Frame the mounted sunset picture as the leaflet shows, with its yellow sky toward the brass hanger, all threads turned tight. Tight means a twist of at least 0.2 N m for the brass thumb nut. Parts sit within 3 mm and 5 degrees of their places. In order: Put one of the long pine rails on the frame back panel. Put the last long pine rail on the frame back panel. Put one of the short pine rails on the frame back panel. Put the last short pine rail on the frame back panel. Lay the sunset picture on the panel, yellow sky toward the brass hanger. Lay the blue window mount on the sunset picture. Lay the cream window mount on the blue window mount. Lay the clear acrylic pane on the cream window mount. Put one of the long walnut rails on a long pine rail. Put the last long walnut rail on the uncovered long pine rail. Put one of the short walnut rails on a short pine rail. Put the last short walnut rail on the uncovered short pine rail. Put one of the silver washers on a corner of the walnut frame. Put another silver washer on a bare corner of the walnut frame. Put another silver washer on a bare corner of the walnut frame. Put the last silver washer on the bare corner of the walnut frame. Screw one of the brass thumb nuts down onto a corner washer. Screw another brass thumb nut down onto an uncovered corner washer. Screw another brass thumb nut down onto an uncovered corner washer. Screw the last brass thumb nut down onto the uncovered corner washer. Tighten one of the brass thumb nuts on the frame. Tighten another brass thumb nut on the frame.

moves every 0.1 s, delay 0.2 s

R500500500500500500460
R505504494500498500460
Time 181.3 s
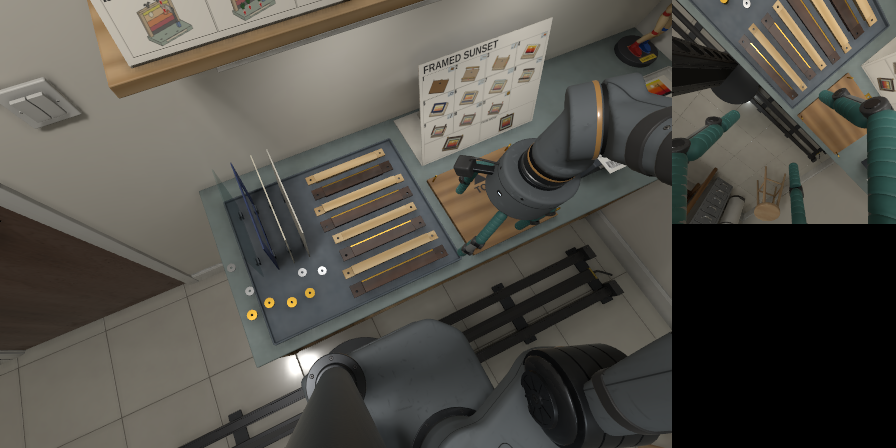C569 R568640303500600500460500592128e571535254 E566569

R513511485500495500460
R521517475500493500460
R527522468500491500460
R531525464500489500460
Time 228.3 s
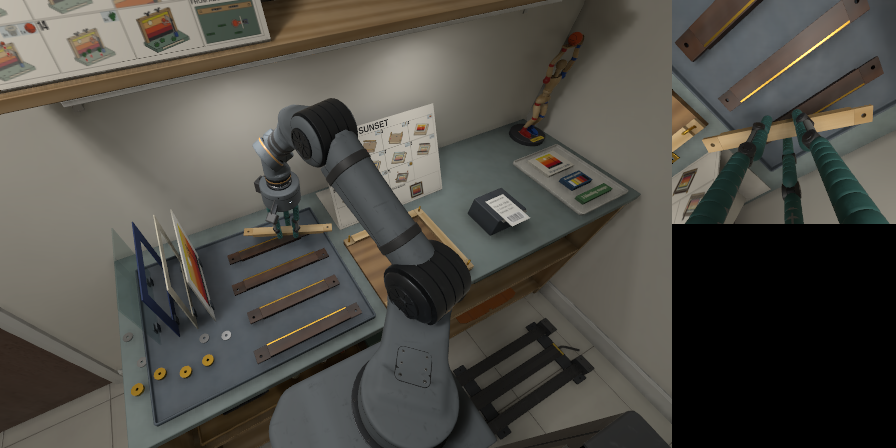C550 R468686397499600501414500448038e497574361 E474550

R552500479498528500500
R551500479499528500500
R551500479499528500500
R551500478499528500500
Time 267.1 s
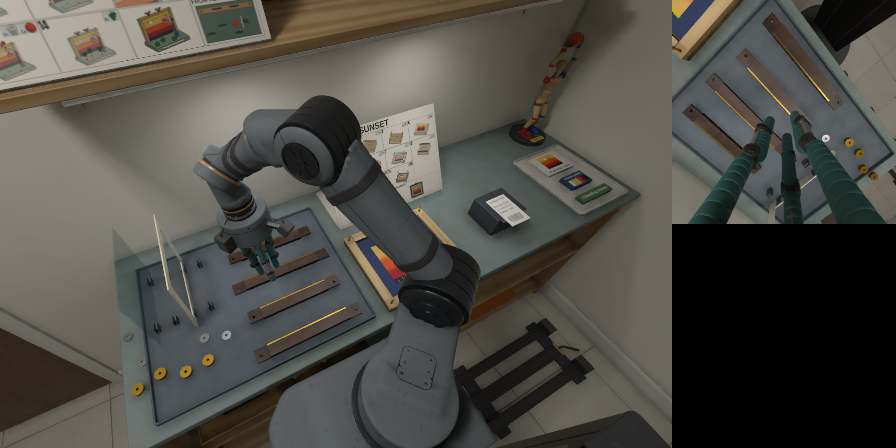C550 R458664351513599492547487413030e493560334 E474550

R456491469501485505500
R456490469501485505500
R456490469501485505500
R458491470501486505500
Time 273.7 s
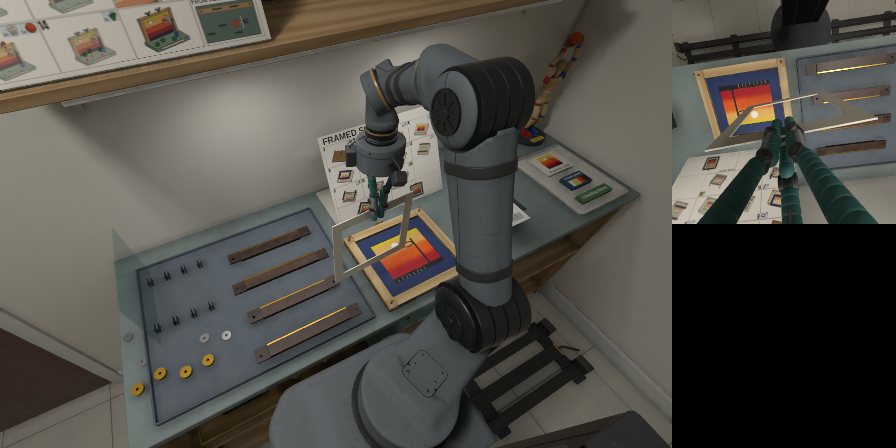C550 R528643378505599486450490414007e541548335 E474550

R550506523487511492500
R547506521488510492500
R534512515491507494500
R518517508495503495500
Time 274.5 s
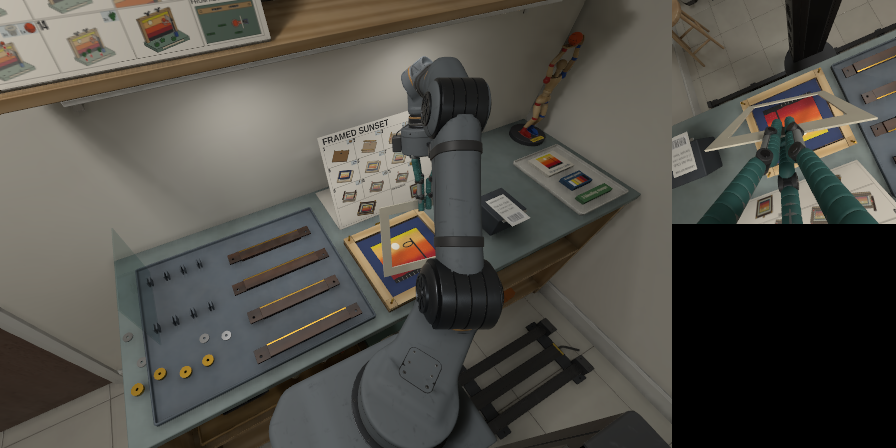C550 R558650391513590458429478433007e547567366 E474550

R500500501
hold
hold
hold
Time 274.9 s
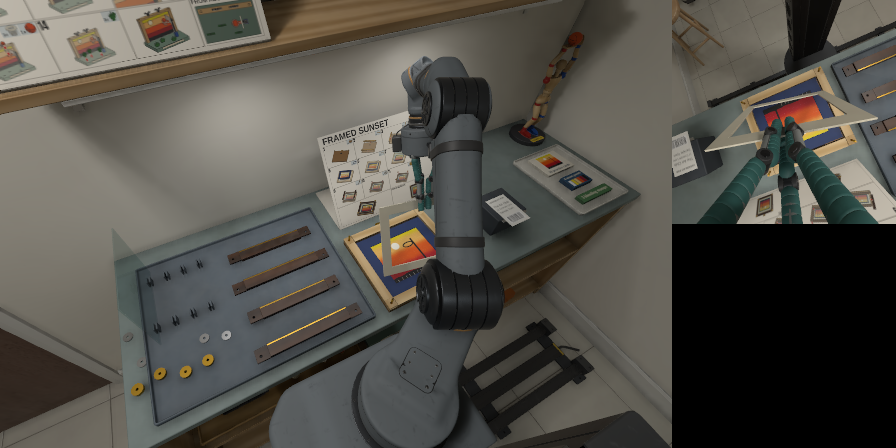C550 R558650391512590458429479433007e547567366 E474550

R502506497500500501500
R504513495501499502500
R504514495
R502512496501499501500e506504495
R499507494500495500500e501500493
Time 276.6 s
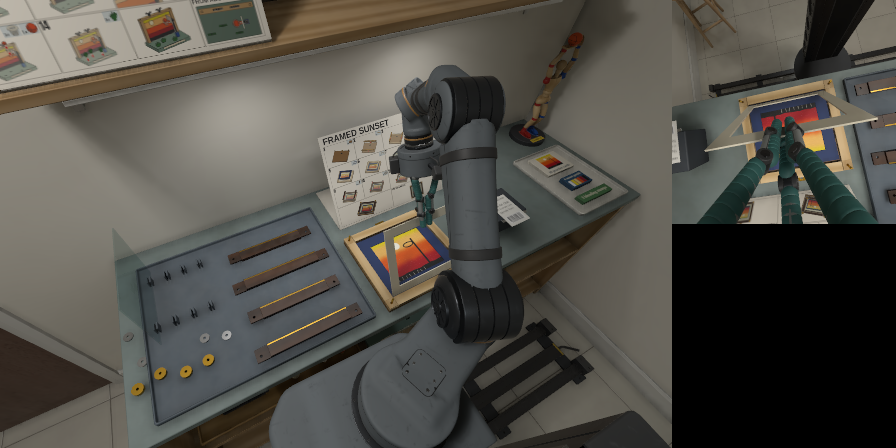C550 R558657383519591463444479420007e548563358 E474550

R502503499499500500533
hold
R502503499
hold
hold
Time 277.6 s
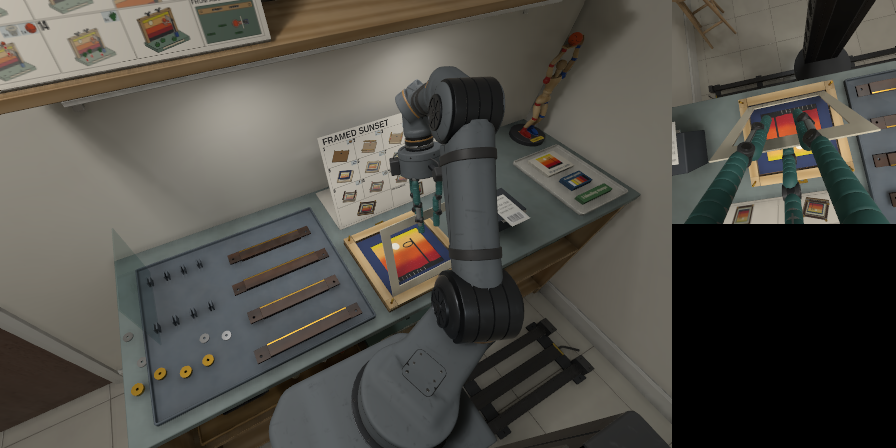C550 R558658382519591462444478420040e548564358 E474550

R485510523
R484516526
R486520525501500500500
R487523524
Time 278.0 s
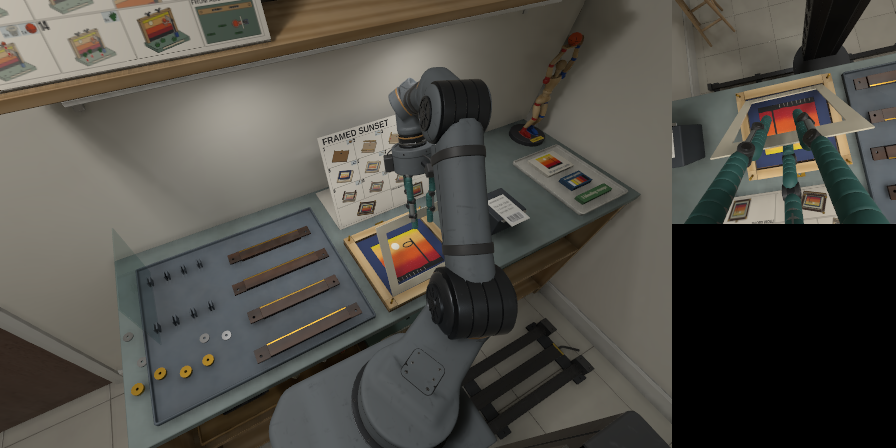C550 R554659388519590462444478420040e545567363 E474550

R488526522
R490528521
R492528518
R494527514
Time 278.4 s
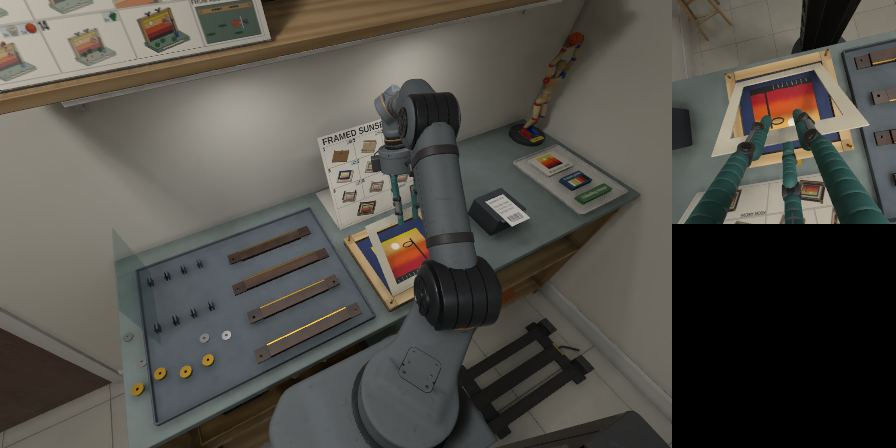C550 R549669398519590462444478420040e539578373 E474550

R495524511
R496522508
R497519506
R499516504
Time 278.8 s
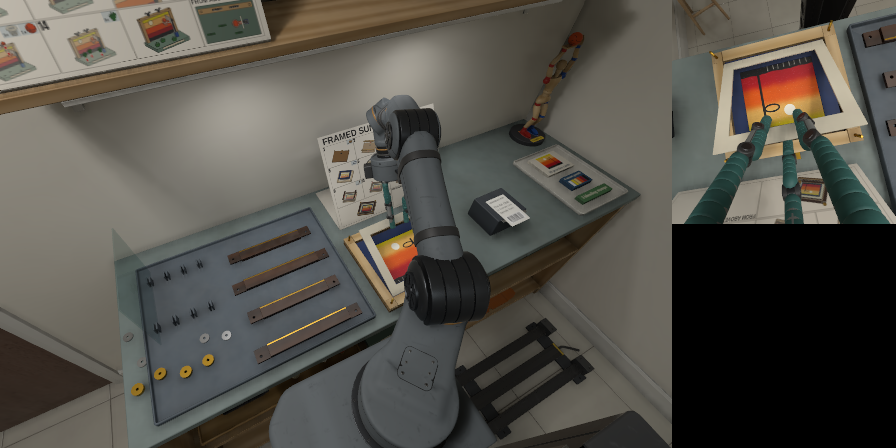C550 R546681404519590462444478420040e536589379 E474550

R498514504501500500500
R498514503e499514503
R499511503e501512500
R499505503
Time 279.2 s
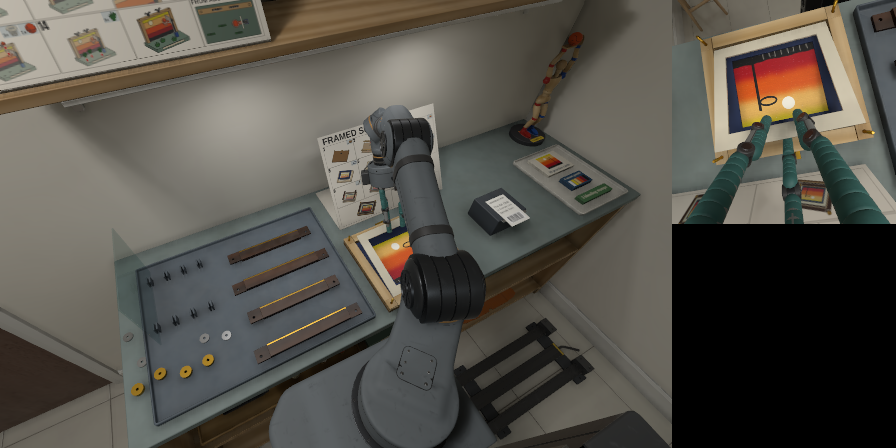C550 R544688406519591462444478420040e534596382 E474550

R498500504
R497498505
R498495505
R498489504
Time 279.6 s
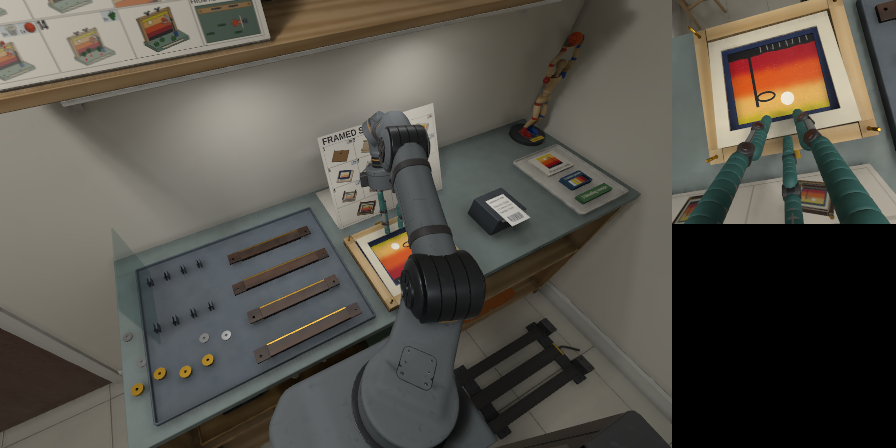C550 R544691408519591462444479420040e534599382 E474550

R499488503
hold
hold
hold
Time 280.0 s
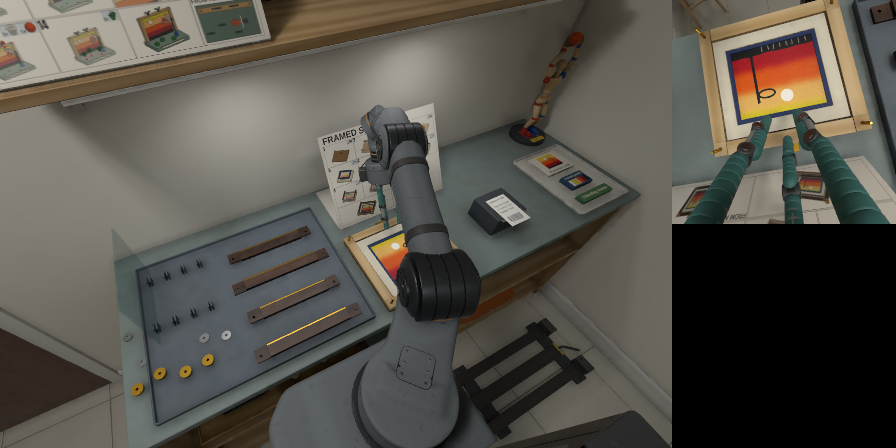C550 R543687410519591463444479420040e533598383 E474550

hold
hold
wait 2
R500499501505500503500
R499497501510500505500
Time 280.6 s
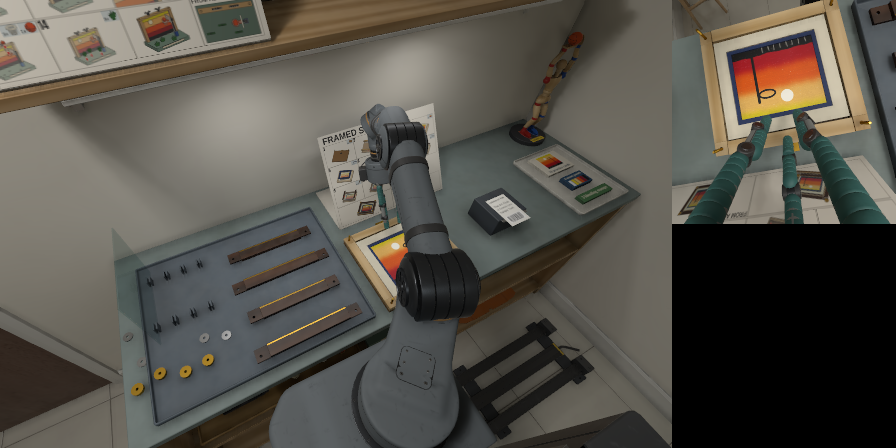C550 R543687410519591463444479420040e533598383 E474550

R501495501513500507500
R499495502514500508500
R499495502514501508500
R499495502513500508500
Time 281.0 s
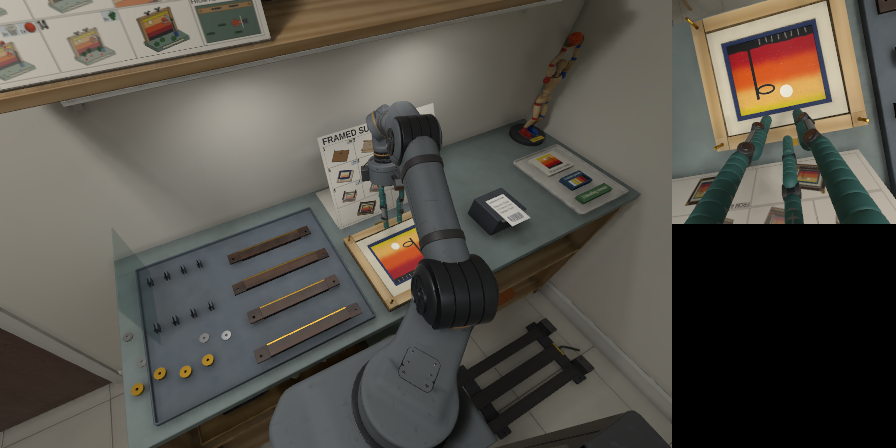C550 R543686410514596474445486417040e538589377 E474550

R499495501512500507500
R499495501511501506500
R500497501506500504500
R500499500502500502500
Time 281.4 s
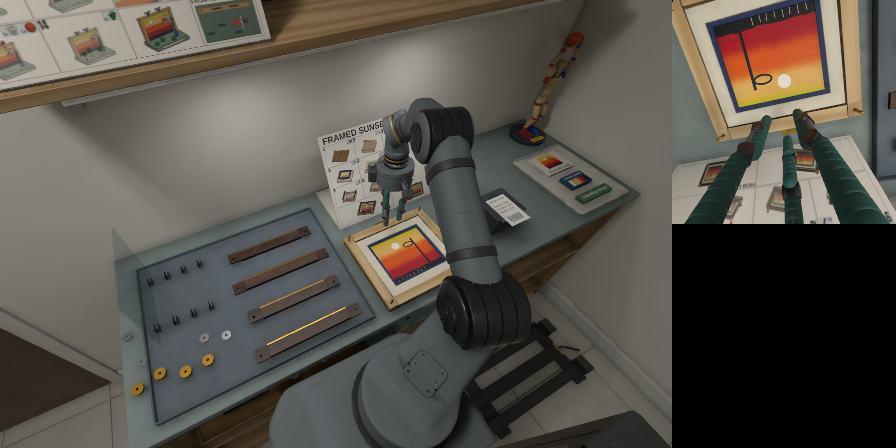C550 R542684411503600494446497416040e546580366 E474550

hold
hold
R501500500 B500501500
B500510501
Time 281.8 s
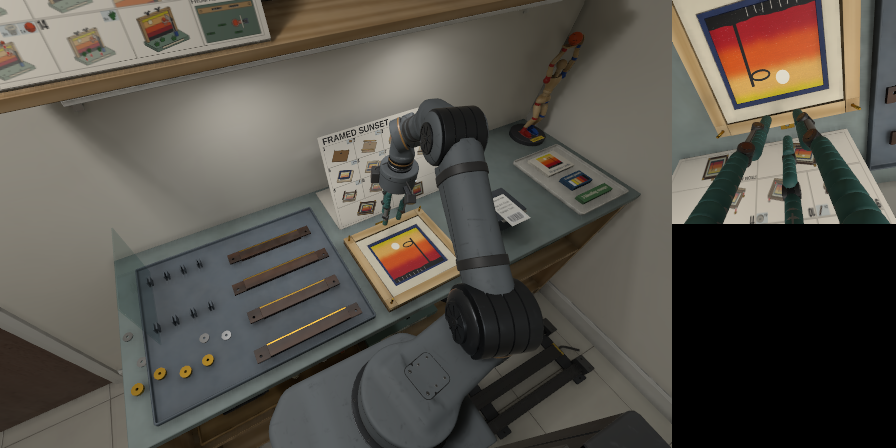C550 R542684411500600501446500416040e548577362 E474550

B500525503
B499539505
B499545506
B500542505
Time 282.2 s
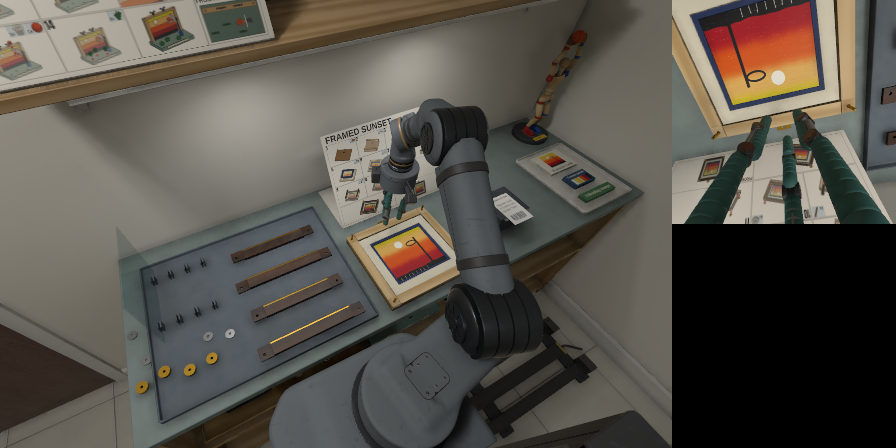C551 R542684411499600500446500416040e547578361 E474550

B500530503
B500513501
hold
hold
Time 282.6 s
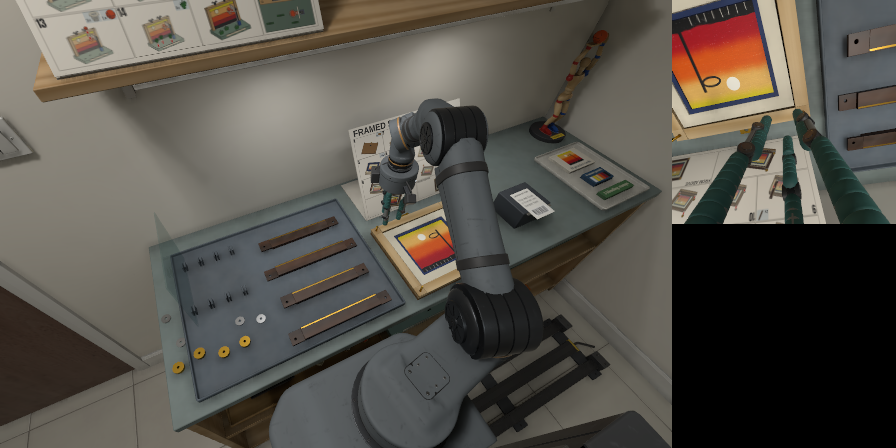C550 R543683411500600500446500416040e549577362 E474550

hold
hold
hold
hold
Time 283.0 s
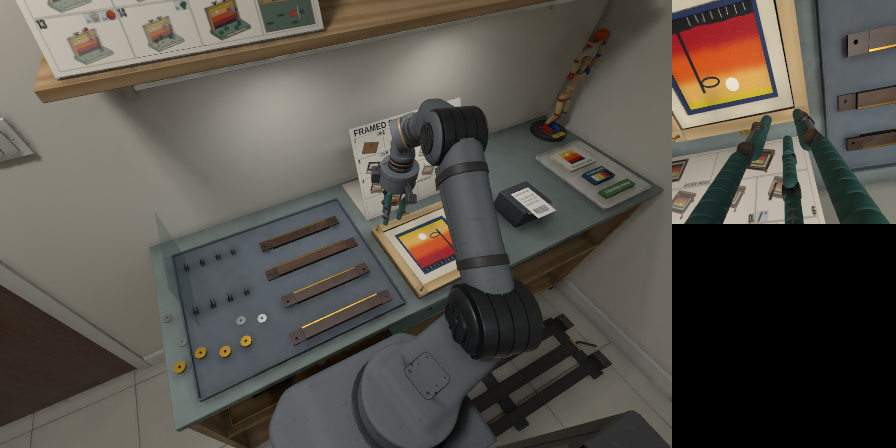C550 R542684411500600500446500416040e548577362 E474550

hold
R489497492500496500490
R477495484500492500500
R466492476500488500500
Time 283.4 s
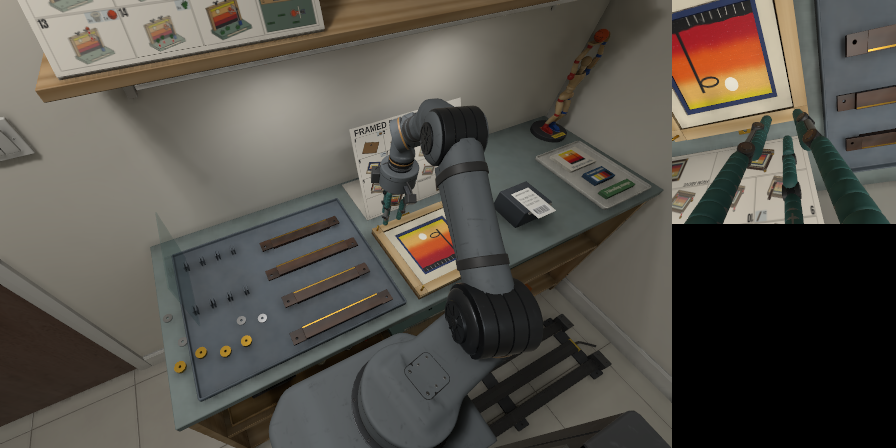C550 R542684411500600500446500416040e548577362 E474550

R460491471500486500500
R457490469500485500500
R457490469499485500500
R457490469499485500500
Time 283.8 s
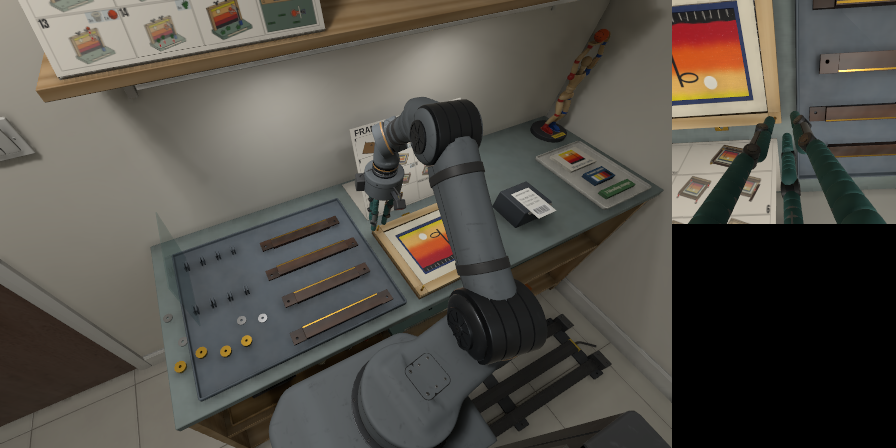C550 R529681402500600501460501408030e541571356 E474550

R457491470499484500500e478492482
R457490469499484500500
R457490469499485500500
R457491469499485500500
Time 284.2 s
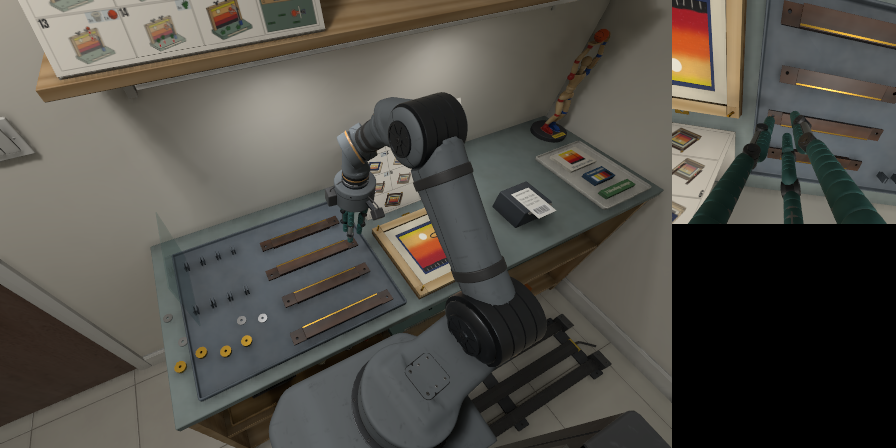C550 R510676388500600501483501401030e531565347 E474550

R457491470499485500500
R457490469499485501500
R457490469499485501500
R457490469499485500500
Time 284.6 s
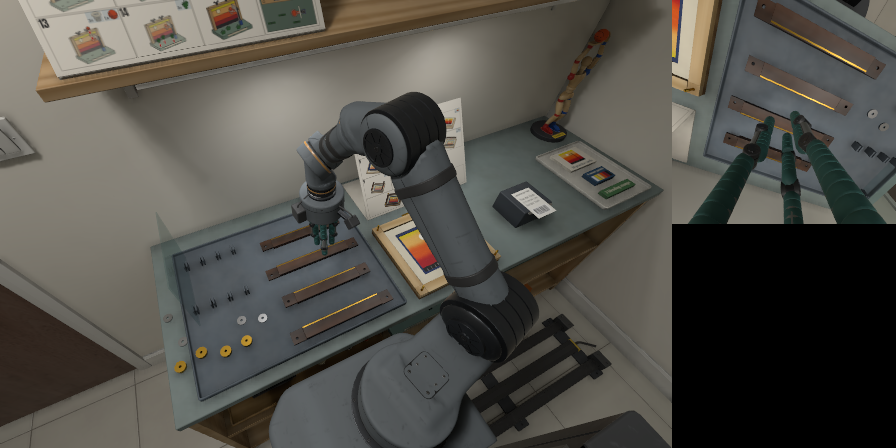C550 R491672375500600501506501400030e521561340 E474550

R457491469500484500500e476501486
R457491469500484500500
R457490469499485500500
R456490470499485501500
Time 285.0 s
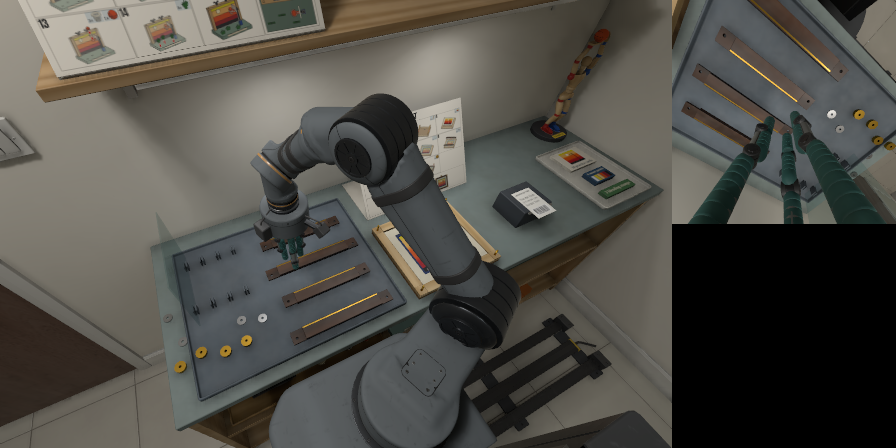C550 R472668362500600501530500404030e511559333 E474550

R457490470500485501500
R457490469500485500500
R457490469499485500500
R457491470499484500500
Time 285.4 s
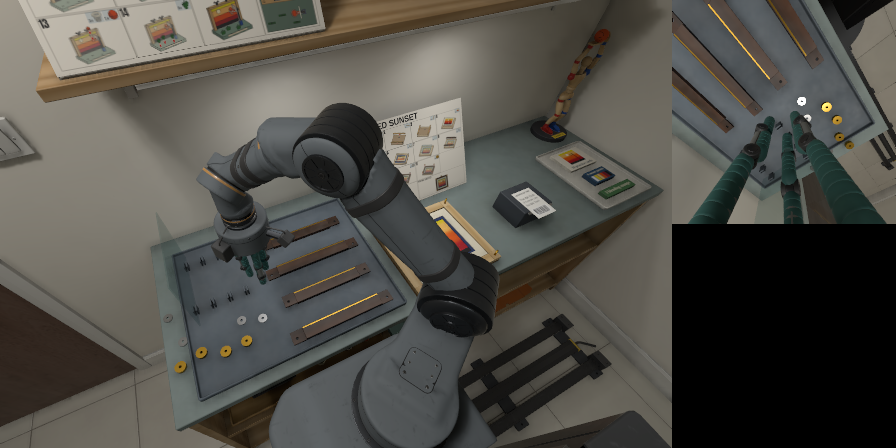C550 R453663348500600500551500414030e499559328 E474550

R457491470500484501500e473508488
R458491469500485501500
R460490470500486500500
R466493476500488500500
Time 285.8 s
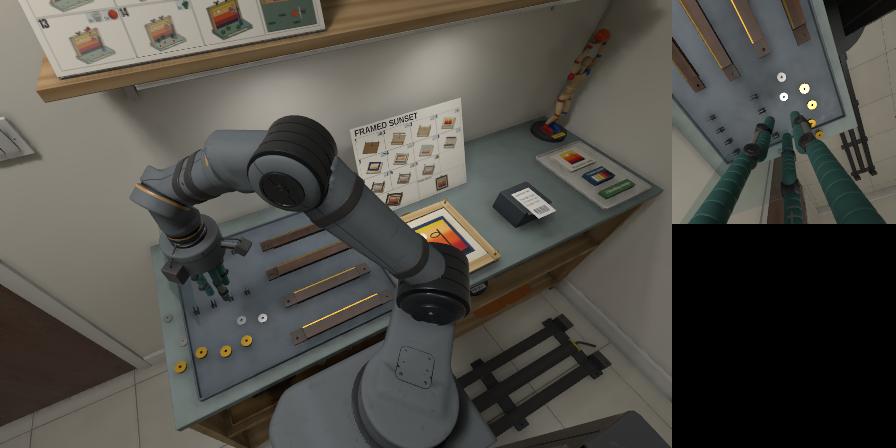C550 R434659335500600500570500428030e486561323 E474550

R475495483500491501500
R488497492
R497499498500499501500
hold
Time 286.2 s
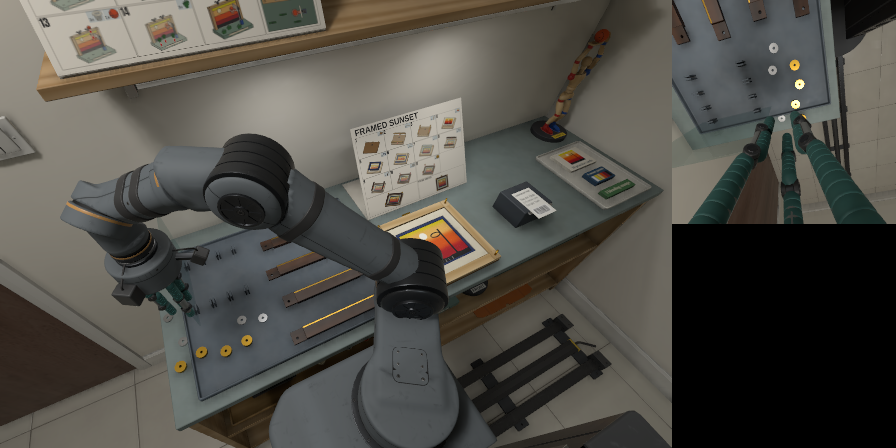C550 R419655325501600500582500442030e475564319 E474550

R500500500
hold
hold
hold
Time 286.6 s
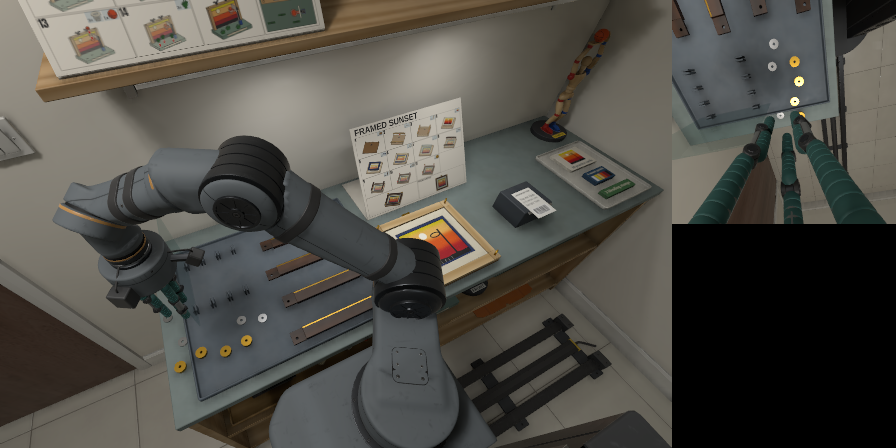C550 R418655324500600500582500443030e474564319 E474550

R494501509
R488502520
R483502531
R481501537
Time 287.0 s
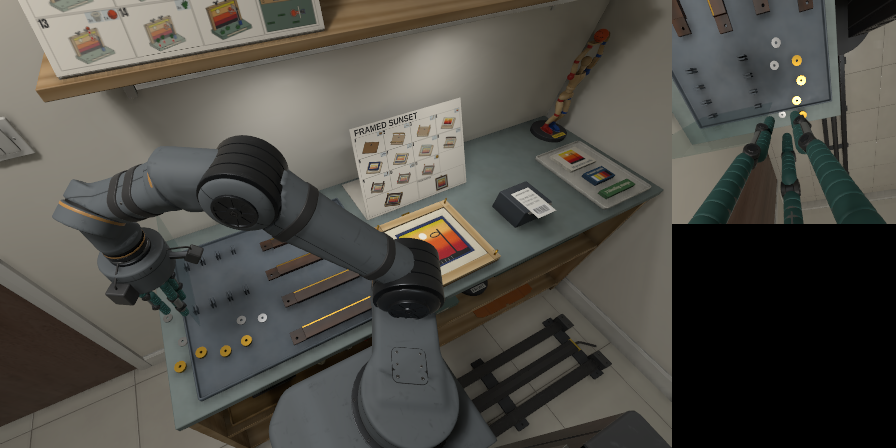C550 R416655327500600500582500443030e473564320 E474550

R480500541
R480500542
R480501542
R481501540
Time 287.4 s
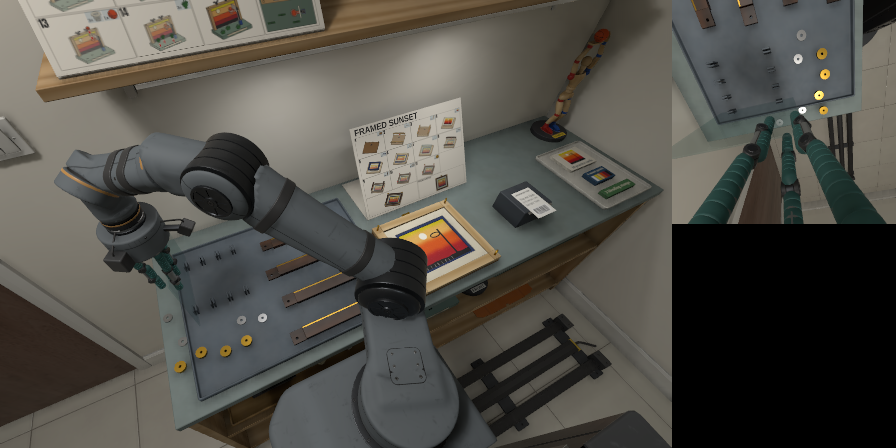C550 R408655343500600499582500443030e465569328 E474550

R484500533e482517516
R488500525
R494500514
hold
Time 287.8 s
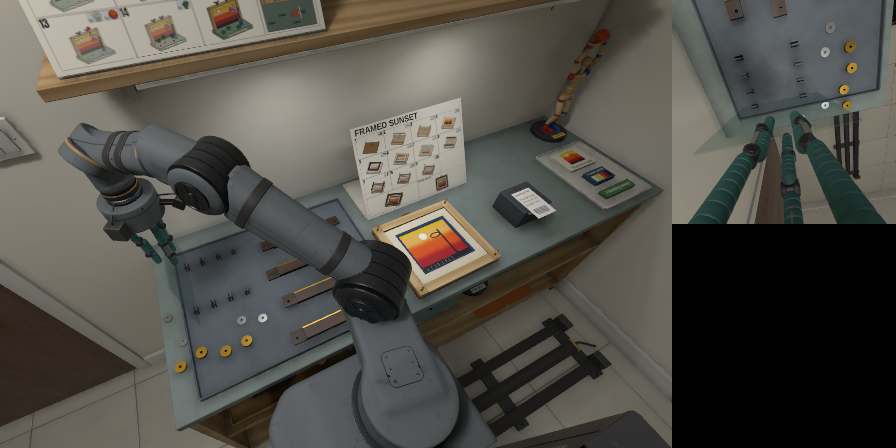C550 R401656359500600499582499443030e456576336 E474550

hold
hold
hold
hold
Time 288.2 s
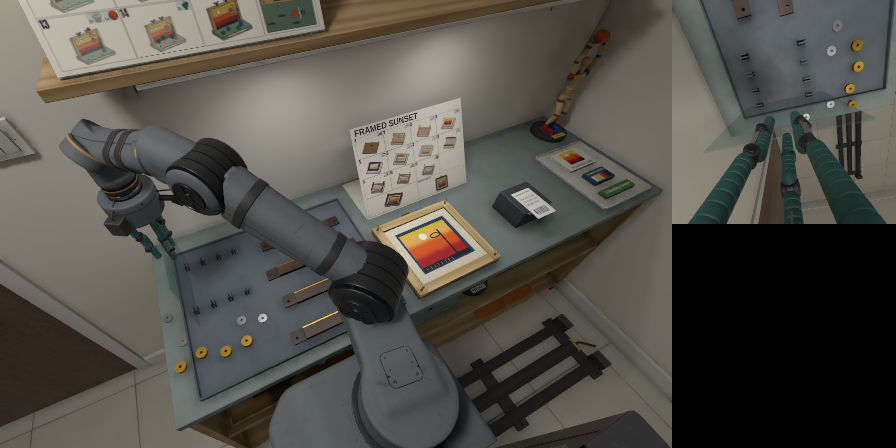C550 R400656361500600500582500443030e454578338 E474550

hold
R499499500500500500470
R497499500
hold
hold
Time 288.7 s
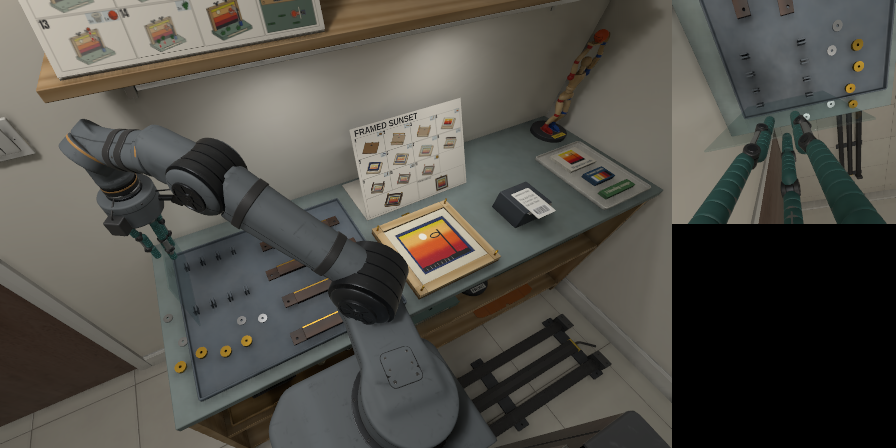C550 R399656361500600500582500443028e454578338 E474550

hold
hold
hold
hold
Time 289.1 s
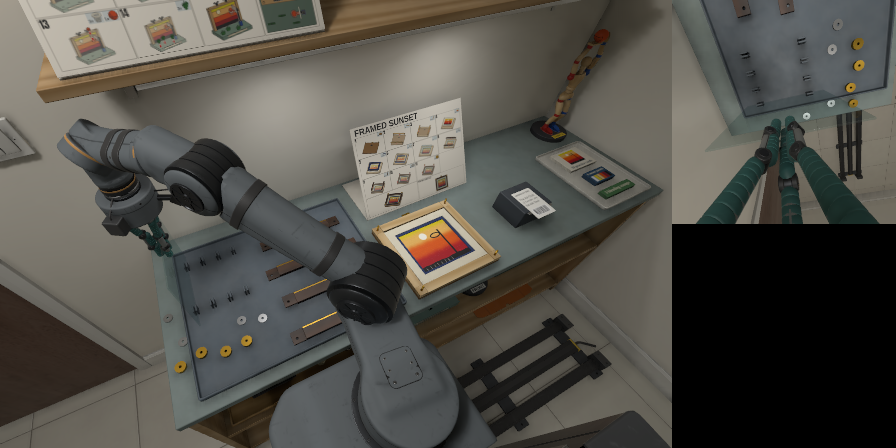C550 R399656361500600500582500443009e453578338 E474550

R501493498
R503486493
R509484480
R516486467
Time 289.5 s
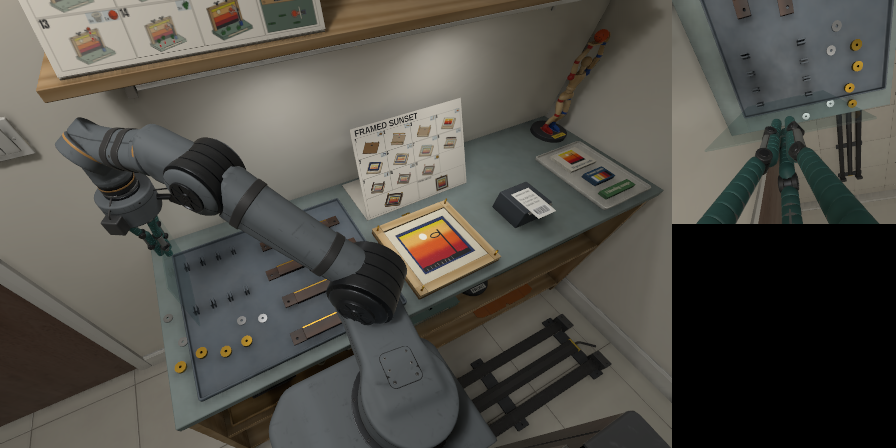C550 R400654360500600500582500443008e453577337 E474550

R523487460500502500500
R528486458499505500500
R533487461498508499500
R535488465498510499500
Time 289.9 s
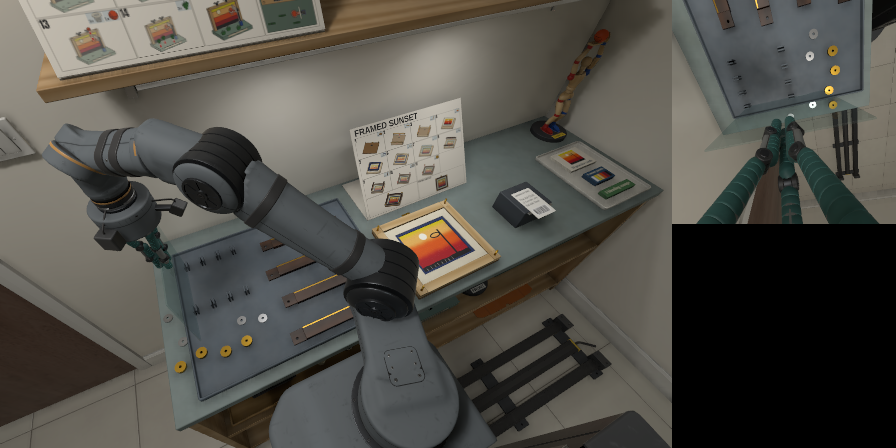C550 R407648346499600501581502441008e462568331 E474550

R530490472499510499500e528488487
R522492480499507499500e519493491
R511496490e510494496
R503499497499501499500
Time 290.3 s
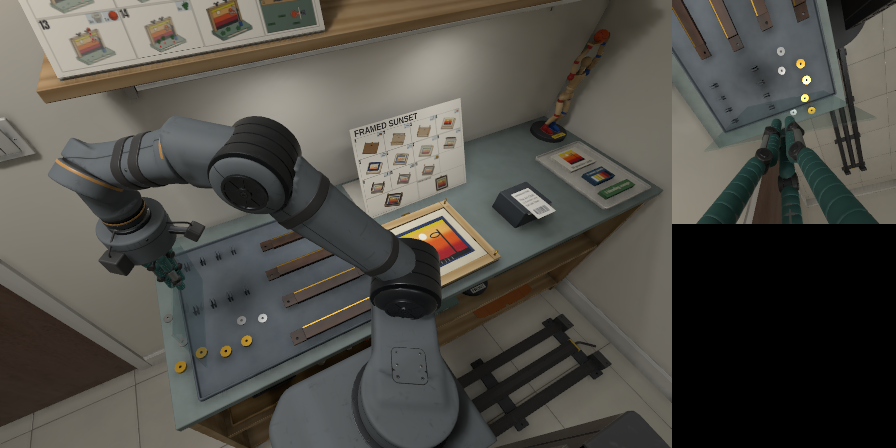C550 R420643332499600501572501431008e477560323 E474550

hold
hold
B500499500
B500492500
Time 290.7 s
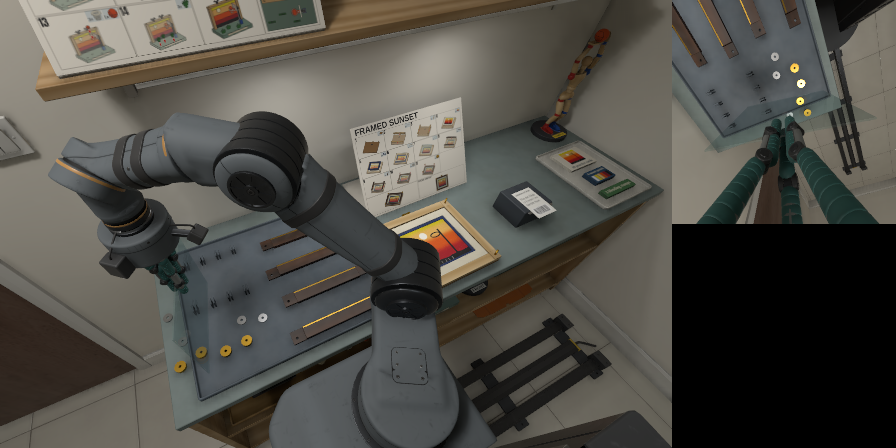C550 R422642330500600500571500430008e479558322 E474550

B500480499
B500466499
B500454499
B500446499
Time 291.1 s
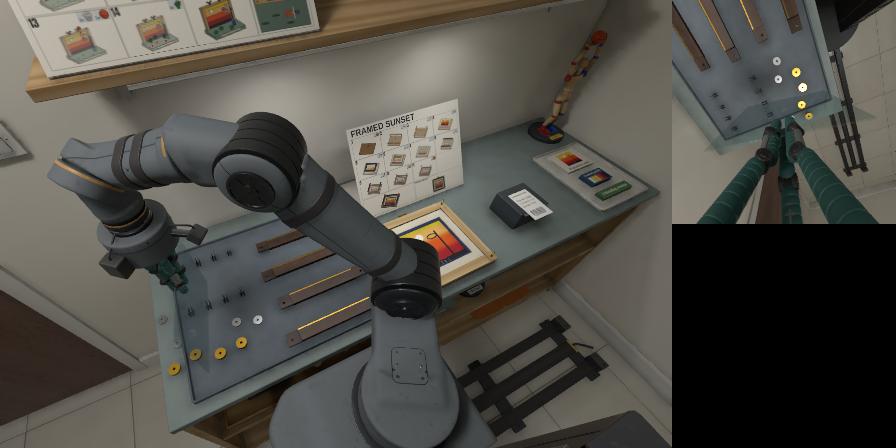C550 R422642330501600500571500430008e478558321 E474550

B500441498
B500440498
B501443498
B501449499
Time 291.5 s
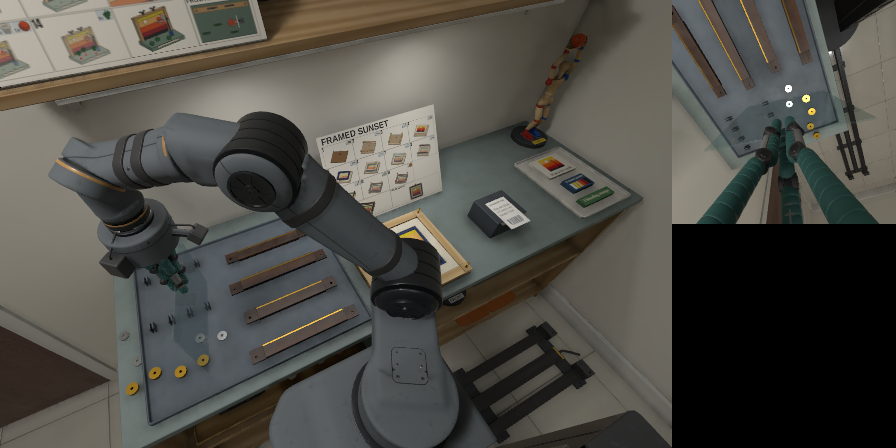C550 R422642330500600500571500430008e476558320 E474550

B500458499
B500471499
B500485499
hold
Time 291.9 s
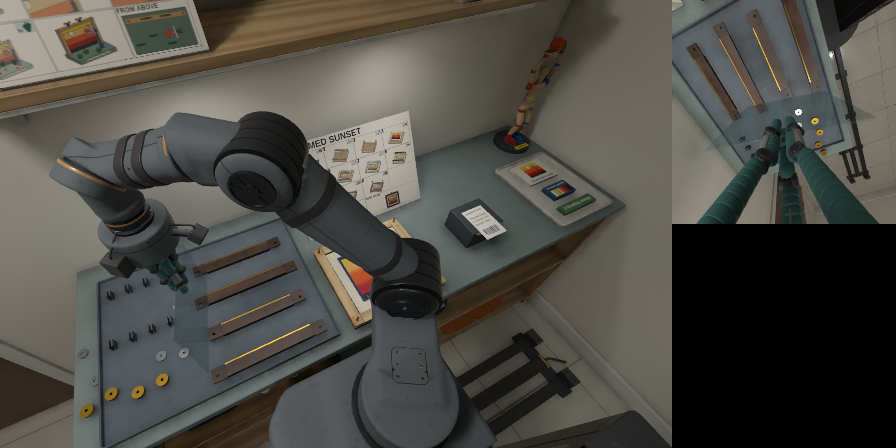C550 R422642330500600500571500430008e477558321 E474550

hold
hold
hold
hold
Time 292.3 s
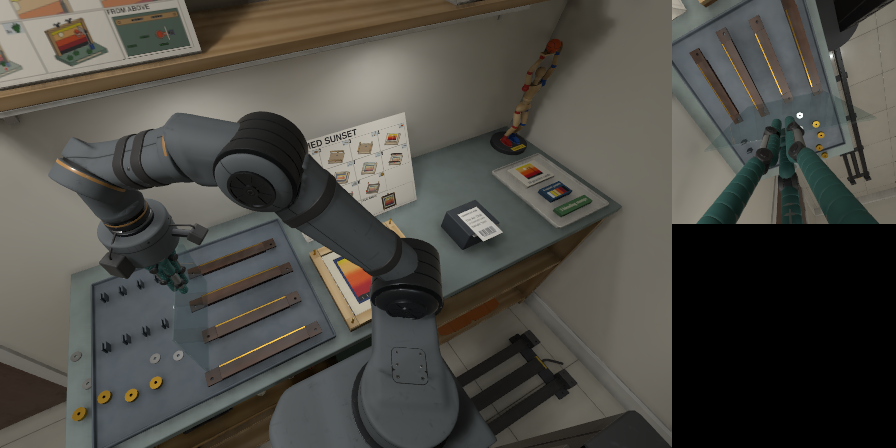C550 R422642330500600500571500430008e480558322 E474550

hold
hold
R513499506500507500500
R527499512500515500500
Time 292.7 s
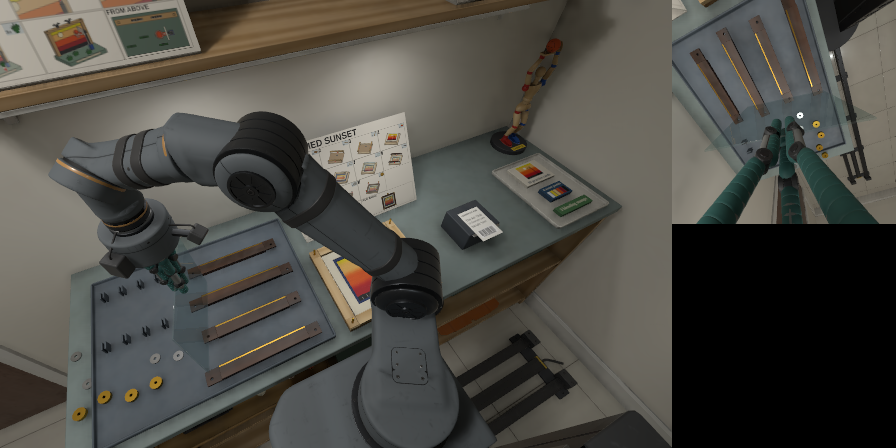C550 R422642330500600500571500430008e479558322 E474550

R540498518500521500500
R548498521499524500500
R550498522499526500500
R551498523500527499500
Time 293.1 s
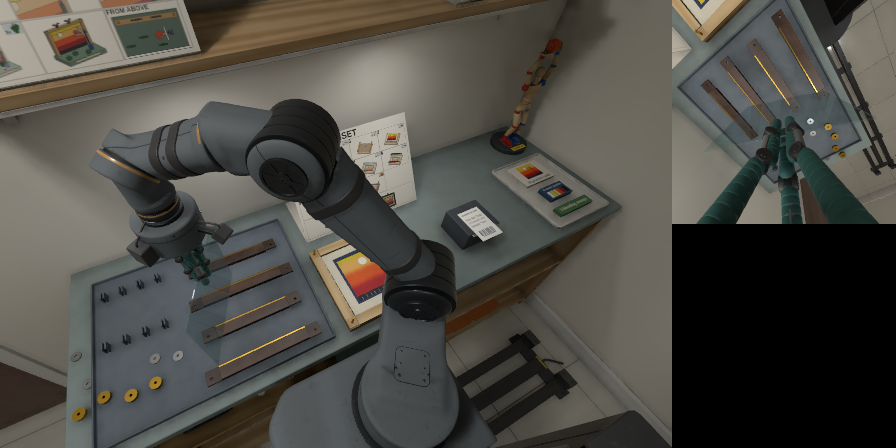C550 R435642336499600501552501414008e488555323 E474550

R551499522500527499500
R550499522499527499500
R550498523499526499500
R550498523499526499500
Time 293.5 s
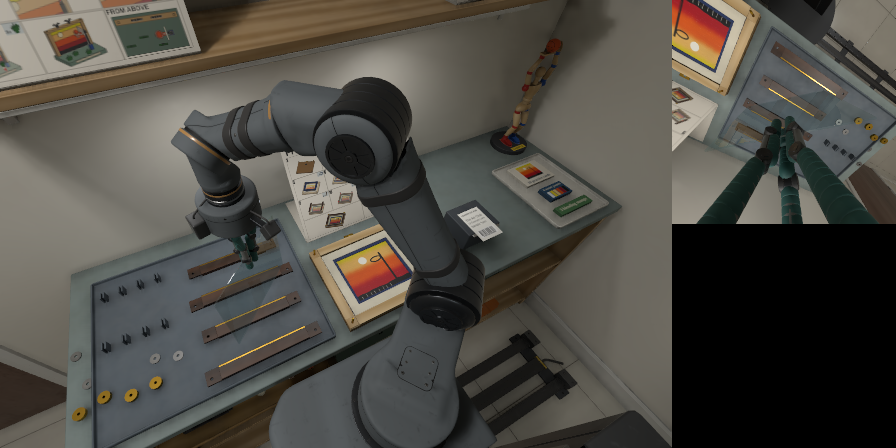C550 R457642346499600500513501401008e507549324 E474550

R550499522499525498500e530498500
R551500522497523497500
R550501522495520496500
R550502523494518495500
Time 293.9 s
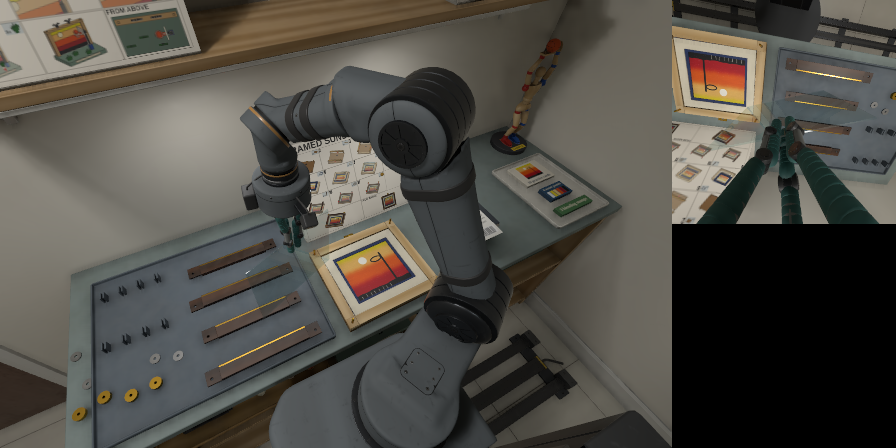C550 R479641355500600498474499403008e522547324 E474550

R550503523492516494500
R550504522491514494500
R550505521489513494500
R550504521488512493500
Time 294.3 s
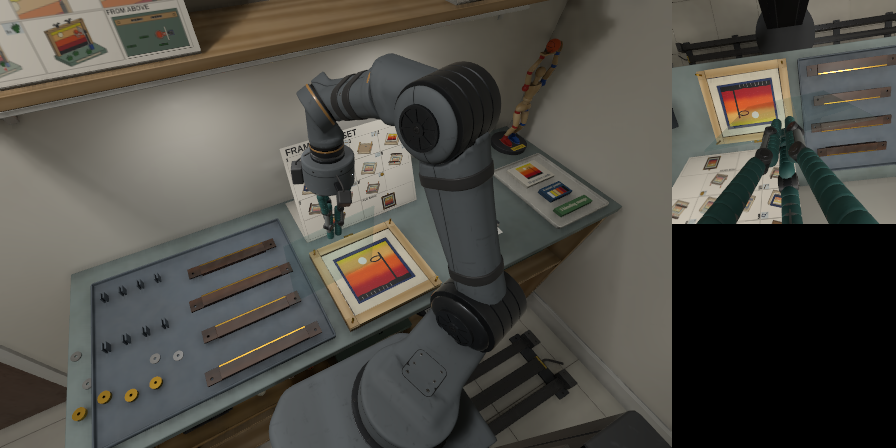C550 R502642365505599486449490414008e530548330 E474550

R549504522488511493500
R546506521489510493500e510521536
R534512514493507495500e509520527
R519516508497503497500
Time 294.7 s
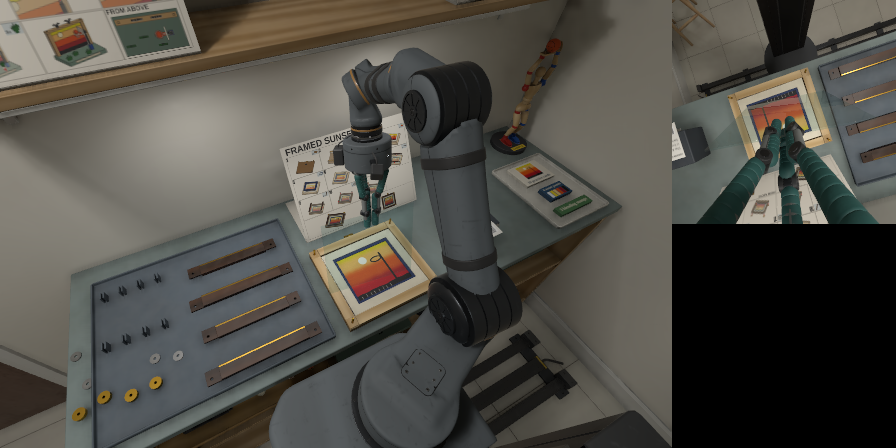C550 R524644374509594466433481428008e535553345 E474550

R507511503499501498500
hold
hold
hold
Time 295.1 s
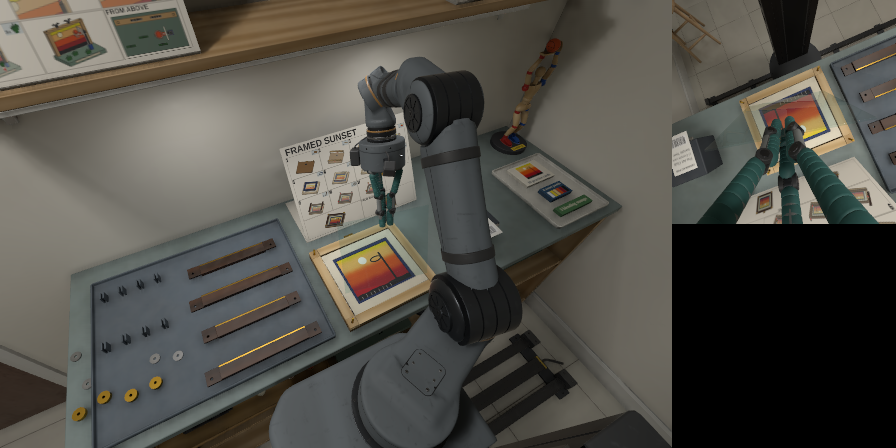C550 R531649377511591460429479433008e538560354 E474550

hold
hold
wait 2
R501506497499500500500
R502512495498499500500
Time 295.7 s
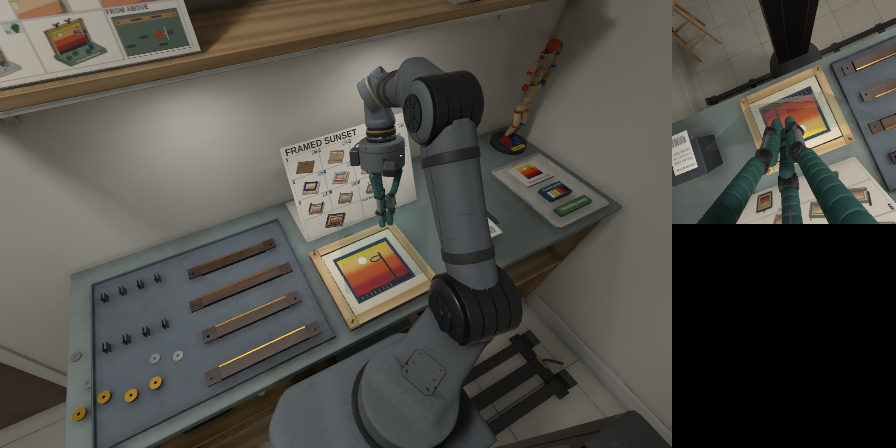C550 R531649377511591461429480433008e537560353 E474550

R501513495
R500510495500497500500
R500505492500494500500
R499501489500491500500
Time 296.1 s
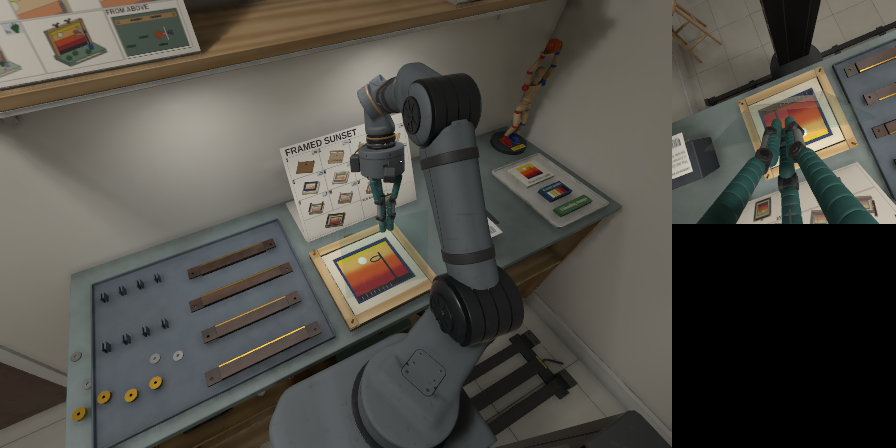C550 R531653375511591459429478432008e537561354 E474550

R499499488500490500500
R499499488499490500500
R500501490499493500500
R501502494
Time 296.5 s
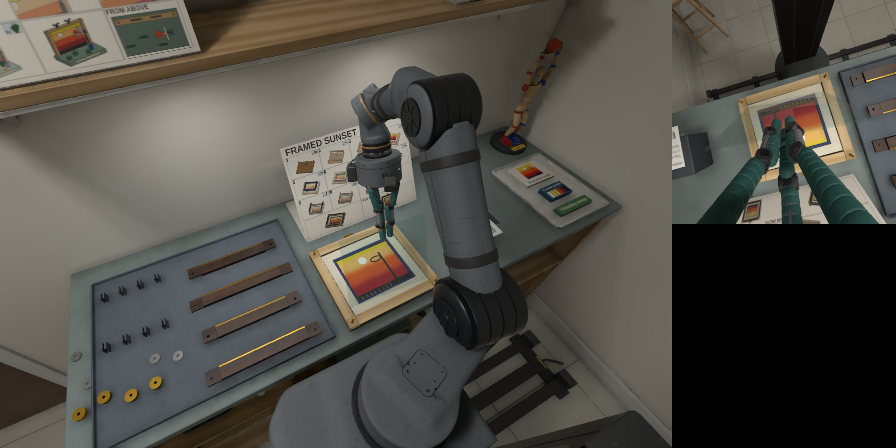C550 R531655371516591462438479424008e536559351 E474550

R501502497
hold
hold
hold
